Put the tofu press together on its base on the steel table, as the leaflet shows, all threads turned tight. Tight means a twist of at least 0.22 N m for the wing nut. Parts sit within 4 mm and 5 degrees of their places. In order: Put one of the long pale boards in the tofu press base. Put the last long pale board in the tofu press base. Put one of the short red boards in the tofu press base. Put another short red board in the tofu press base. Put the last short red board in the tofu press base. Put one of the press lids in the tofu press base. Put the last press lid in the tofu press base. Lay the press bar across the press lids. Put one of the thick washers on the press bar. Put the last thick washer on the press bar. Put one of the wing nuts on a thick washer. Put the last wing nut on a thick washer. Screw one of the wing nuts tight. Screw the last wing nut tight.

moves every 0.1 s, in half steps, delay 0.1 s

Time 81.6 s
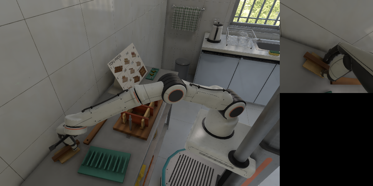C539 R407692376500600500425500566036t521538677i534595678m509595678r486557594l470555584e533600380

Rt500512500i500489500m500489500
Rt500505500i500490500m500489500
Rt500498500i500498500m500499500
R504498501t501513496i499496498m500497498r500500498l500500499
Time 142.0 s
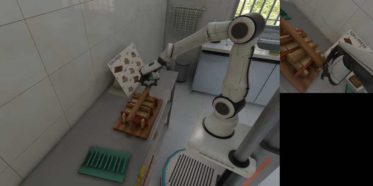C539 R515668477500600500401500512005t524546655i526583657m509563594r486559584l470557577e603550409

hold
Rr500501499
hold
Rt500503499i500497499
Rt500501500i500499500r500499500
Rt500499500i500501500
Rt500498500i500502500
Rt500497500i500503500
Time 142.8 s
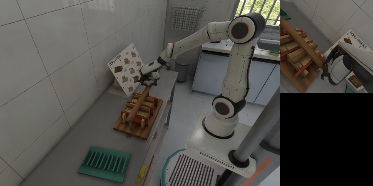C539 R515668477500600500401500512006t524546655i525583657m509563593r486559583l469558576e603550409

Rt500495500i499507500m500500503r500499503l500499502
Rt500495500i499508500m500499507r499501505
Rm500500508r500500505l500499502
Rt500499500m500500507r500501505l500500502
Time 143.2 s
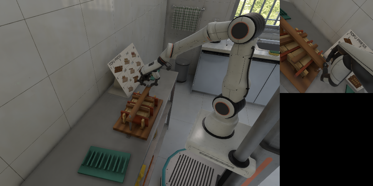C539 R515668477500600500401500512015t524541655i525591657m509562598r486559587l469557578e603550409

Rm500500505r500500503l501500502
Rr500500503l501500502
Rr500499502l500500502
Rm500500501l500500502
Rr500499501l500500502
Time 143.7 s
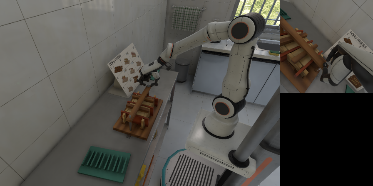C539 R515668477500600500401500512016t524540655i524593657m509562605r486559592l469557581e603550409

Rr500499501l501500502
Rr500499501
Rr500499501l501499502
R502494500
R502478500500502500500
R503464504t500497500i500502500
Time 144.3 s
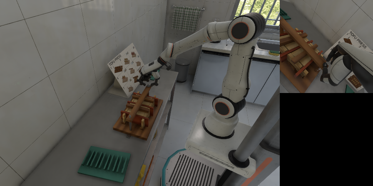C539 R515667477500600500401500512016t524540655i524593657m509562605r486557594l470556584e603550409

R506470519500504500500
R509486539500508500500
R516504562500512500500
R520516582500516500500
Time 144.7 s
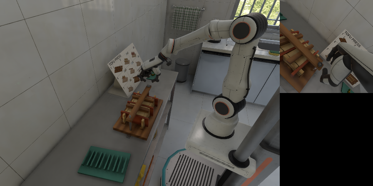C539 R516662483500600500401500516019t524538655i524595657m509562605r486557594l470556584e604550408

R524522595500520500500
R525524601502520500500
R526524603502522500500
R526524603502522500500
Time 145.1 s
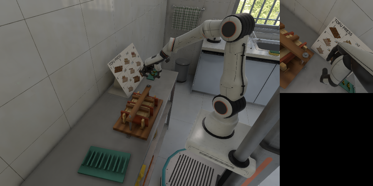C539 R521667504500600499405500530020t524538655i524595657m509562605r486557594l470556584e599552419

R525524601502522500500
R525524601504522499500
R525522601504520499500
R525522601504520501500
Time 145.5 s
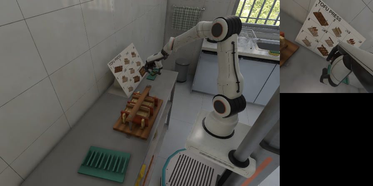C539 R526673526500600499411501545020t524538655i524595657m509562605r486557594l470556584e595557433

R526522603504522501500
R525522601504522499500
R525522601504522499500
R525522601504522499500
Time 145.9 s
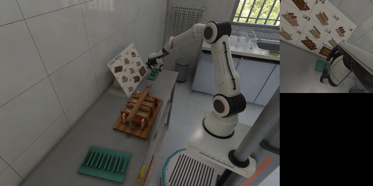C539 R531678549500600498419501559020t524538655i524595657m509562605r486557594l470556584e593565446

R526522603504522501500
R523522601504522501500
R525522601504522499500
R523520598504520499500
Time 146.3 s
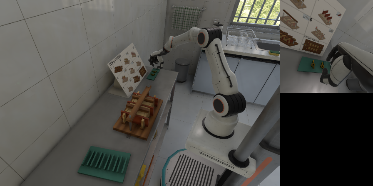C539 R537683571500600498430501571020t524538655i524595657m509562605r486557594l470556584e592577460

R521520588506518501500
R517520570506514501500
R511522545504510499500
R504524522504506499500
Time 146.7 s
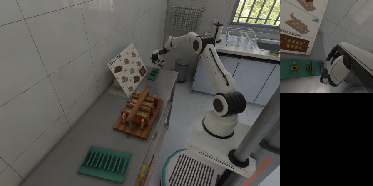C539 R541688589500600498438501579020t524538655i524595657m509562605r486557594l470556584e592591471

R500516508
hold
hold
hold
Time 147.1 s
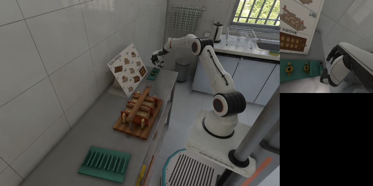C539 R541691591500600500440500580020t524538655i524595657m509562605r486557594l470556584e591594473

hold
hold
R501496496
hold
R499496496
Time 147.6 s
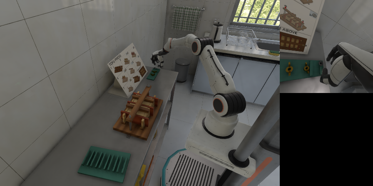C539 R541691591500600500440500580020t524538655i524595657m509562605r486557594l470556584e591594473

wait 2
R502496498
R499498496
R495500495
R491502496
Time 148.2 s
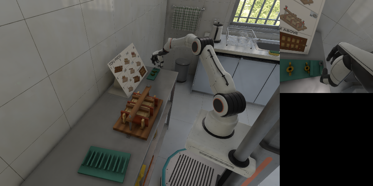C539 R541691590500600500440500580020t524538655i524595657m509562605r486557594l470556584e591594473

R489502496
R491504494
R491504494
R491504494
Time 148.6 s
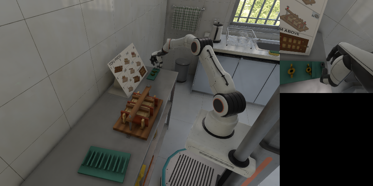C539 R538693590500600500440500580020t524538655i524595657m509562605r486557594l470556584e590594473

R491504496
R495506495
R497506496
R500508498
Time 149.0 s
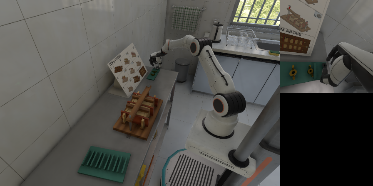C539 R537694589500600500440500580020t524538655i524595657m509562605r486557594l470556584e589595473

R500508498
R500508498
R500508498
R502508498
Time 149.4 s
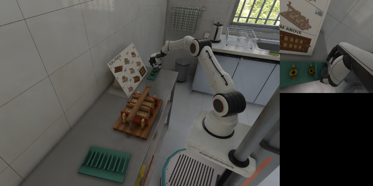C539 R536697589500600500440500580020t524538655i524595657m509562605r486557594l470556584e589596473

R502496498
hold
hold
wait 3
Rt500504500i500497500
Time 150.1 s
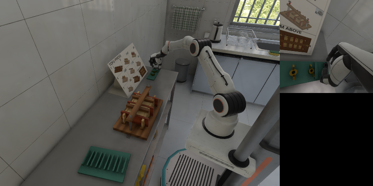C539 R536697589500600500440500580020t524537655i524595657m509562605r486557594l470556584e589596473

Rt500507500i500494500
hold
Rt500503500i500494500
Ri501494500
Rt500501500i501494500
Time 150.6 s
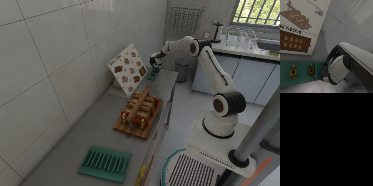C539 R536697589500600500440500580010t524544655i525589657m509562605r486557594l470556584e589596473

Rt500502500i501494500
R499498496500498500500t500504500i500499499
Rt500500499i500498498
Rt501501498i501495497m500500499r500500499
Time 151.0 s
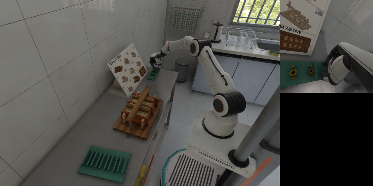C539 R536697589500600500439500580007t524545655i525585658m509562605r486557594l470556584e589596473

R502498498t501503498i501493497m500500496r500500496l500500497
Rt501505498i501492497m500499495l501500496
Rm500500495r500500496l501501496
Rt500506498m500500495r500500496l501501496
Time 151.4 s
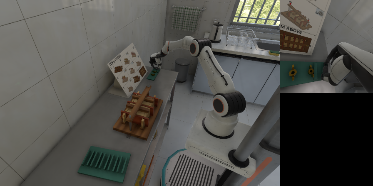C539 R536697589500600500439500579006t525546654i525583657m509562602r486557591l470556582e589596473

Rm500500496r500500496
Rm500500496r500501496l500501497
Rm500500496r500501496l500501497
Rm500500496r499501496l500501497
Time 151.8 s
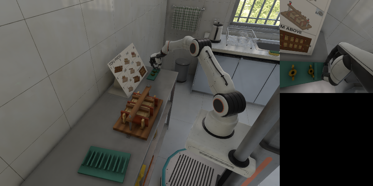C539 R536697589500600500439500579005t524546654i525583657m509561596r486557586l470557577e589596473

Rm500500496r499501496l500501497
R501496496
R501484496m500501497r500502498l500501498
R502468498
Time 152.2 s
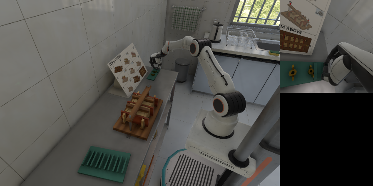C539 R536697589500600500439500579005t524546654i525583657m509562591r486558581l469559574e589596473

R500456500t501505498m500502498r500502499
R500456498
R499458496r499502499
R502454498
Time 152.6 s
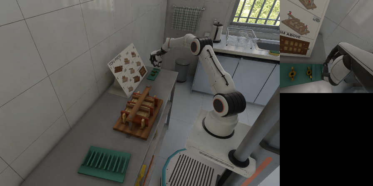C539 R536690589500600500439500579006t524546654i525583657m509564589r486560580l469559573e589593472

R501454496
R501458494
R498458488500502500500
R497460484
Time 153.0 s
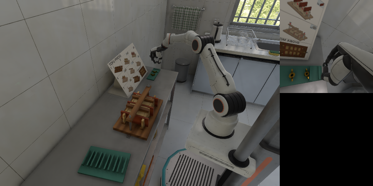C539 R536680589500600500439500579006t524546654i525583657m509564589r485561580l469559572e590589470

R494460481500502500500
R493462473
R489464455500504500500
R484464436500508500500
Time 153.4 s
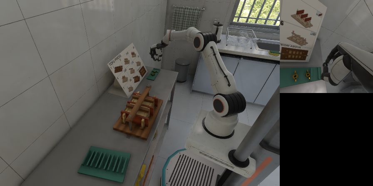C539 R535672585500600500441500580006t524546654i525583657m509564589r485561580l469559572e590583465

R478472415500510500500
R475484401500512498500
R472490393498512498500
R471492391498512498500
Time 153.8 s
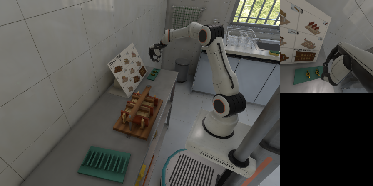C539 R531667568499600501447498585006t524546654i525583657m509564589r485561580l469559572e590569451

R471494391498512498500
R471494389498512498500
R471494391498512498500
R471494389498512498500
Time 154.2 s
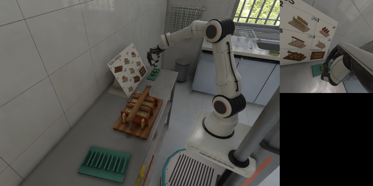C539 R525666545499600501456498590006t524546654i525583657m509564589r485561580l469559572e591559435

R471494391498512498500
R471494391498512498500
R472494393498512498500
R472494393498512498500
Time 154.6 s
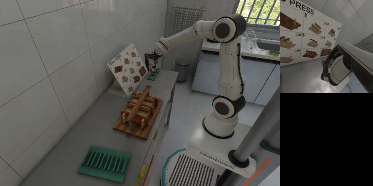C539 R519665521499600502464498593006t524546654i525583657m509564589r485561580l469559572e594553420

R472496393496512499500
R472496393496512499500
R471496391498512498500
R471494391498512498500
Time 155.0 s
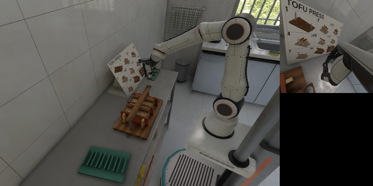C539 R513664498499600501473498596006t524546654i525583657m509564589r485561580l469559572e597550409

R472496393496512499500
R471496391496512499500
R471496391498512498500
R472494393498512498500
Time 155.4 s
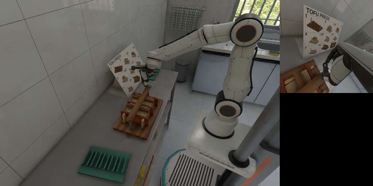C539 R506663475499600502483498598006t524546654i525583657m509564589r485561580l469559572e600549403

R470496394496512499500
R469496392496514499500
R472496393496512499500
R470494394496512499500
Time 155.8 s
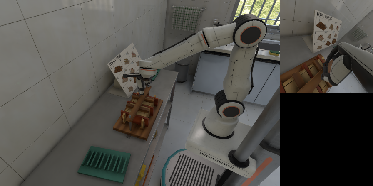C539 R500662451499600502493498600006t524546654i525583657m509564589r485561580l469559572e598550400

R471496391496512499500
R470496394496512499500
R470496394496512499500
R472496395496512499500
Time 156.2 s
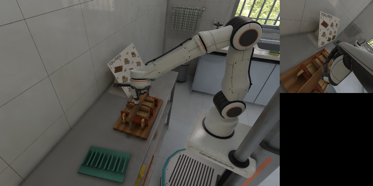C539 R494660428499600502502498600006t524546654i525583657m509564589r485561580l469559572e592551397

R476496405496510499500
R479498423496508499500
R486510448496506499500
R493522473
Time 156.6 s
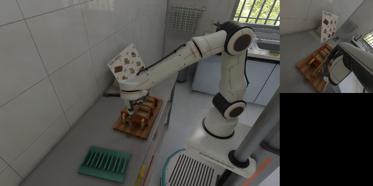C539 R489660408499600502510498599006t524546654i525583657m509564589r485561580l469559572e583553392

R498518488498502500500
hold
hold
hold
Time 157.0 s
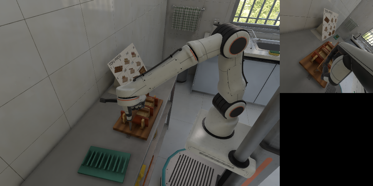C539 R487663404499600501512499599006t524546654i525583657m509564589r485561580l469559572e580555391

hold
hold
R502500502
R503500504
hold
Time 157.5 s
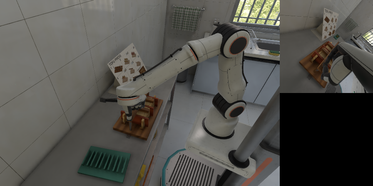C539 R488663404499600501512499599006t524546654i525583657m509564589r485561580l469559572e580555391

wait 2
R502500500
R502504500498500500500
R502506498498498498500
R502508500
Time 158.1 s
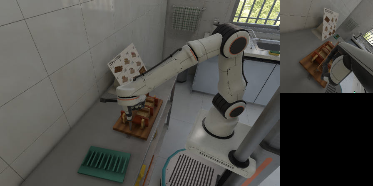C539 R488664404499600500512500599006t524546654i525583657m509564589r485561580l469559572e580555391

R502508500500500500500
R502496502
hold
hold
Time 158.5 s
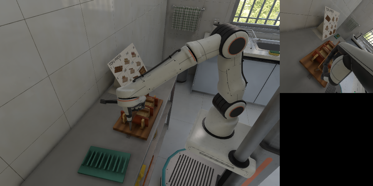C539 R488665404500600500512500599006t524546654i525583657m509564589r485561580l469559572e579555391

hold
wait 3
R504496499
hold
R504500499
